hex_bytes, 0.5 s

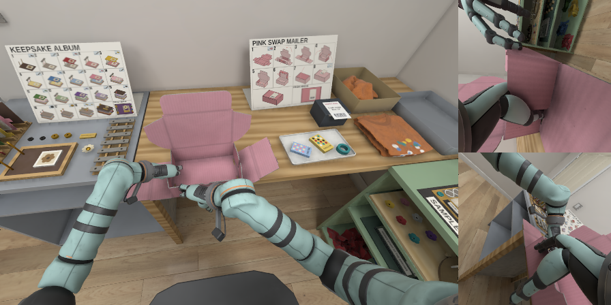R -89 519 230, -15 97 17, -88 -21 43, 81, tips 12 -10 103, 17 87 105, 4 90 105. L -184 554 358, 0 82 58, -99 9 -14, 0, tips 13 -35 104, 17 -44 104, 4 -44 105. Base. Head -8 43. Camera 1350, 2 78 63, 100 -2 0

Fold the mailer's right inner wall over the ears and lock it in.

6E24867897F98777540007FF7A67D77FF84E7D78008387E2800800800800800800FFF800800800800800800800800800800800800800800
